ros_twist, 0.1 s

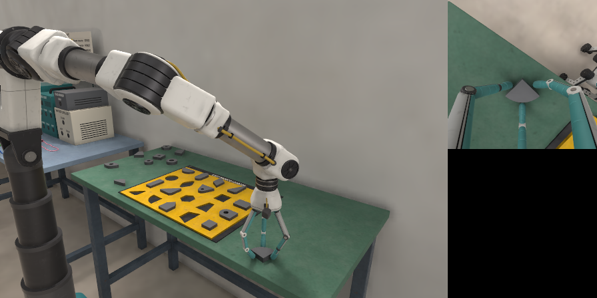R 346 -699 16, 0 0 -100, -6 100 0, 51, tips 0 -30 200, 28 16 199, -28 16 199. Base. Camera -311 -1096 572, 73 61 -31, 64 -77 0

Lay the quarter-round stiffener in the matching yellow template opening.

twist: {linear: {x: 0.000, y: 0.000, z: 0.000}, angular: {x: 0.00, y: 0.00, z: 0.00}}
gripper: {position: 0.027}
thumb: {thumb_x: 0.000, thumb_y: 0.029, thumb_z: 0.000}
index: {index_x: 0.015, index_y: 0.008, index_z: 0.000}
middle: {middle_x: -0.015, middle_y: 0.013, middle_z: 0.000}
cmd_vel: {linear: {x: 0.000, y: 0.000}, angular: {z: 0.00}}
